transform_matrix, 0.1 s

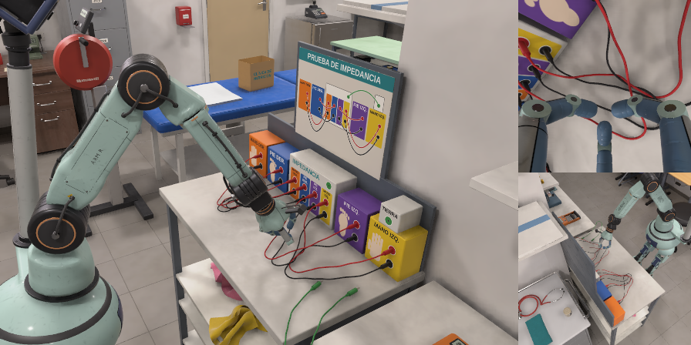R 530 -93 931, 56 11 -82, -78 -27 -57, 20, tips 0 -18 133, 15 9 133, -15 9 132. Camera -59 -963 1677, 44 77 -47, 87 -49 1
matrix: 0.284 -0.779 0.558 0.530 -0.957 -0.267 0.115 -0.093 0.060 -0.567 -0.822 0.931; gripper: 0.020; thumb: 0.000 -0.018 0.133; index: 0.015 0.009 0.133; middle: -0.015 0.009 0.132

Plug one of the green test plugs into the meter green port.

matrix: 0.285 -0.793 0.539 0.517 -0.958 -0.260 0.124 -0.149 0.042 -0.552 -0.833 0.921; thumb: 0.000 -0.018 0.132
